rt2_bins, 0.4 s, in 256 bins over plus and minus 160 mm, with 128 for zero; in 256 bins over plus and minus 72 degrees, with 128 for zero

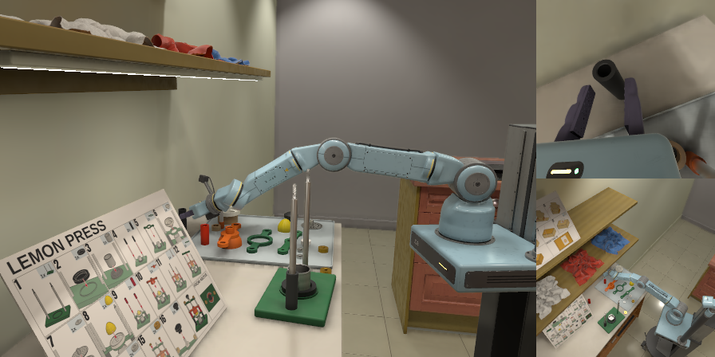R 903 -204 68, 81 -41 -42, -46 -89 -1, 40. Base. Camera 733 1178 495, -6 -97 -22, -100 6 1

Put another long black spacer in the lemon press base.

0 141 124 122 128 128 128 113 128 128 128
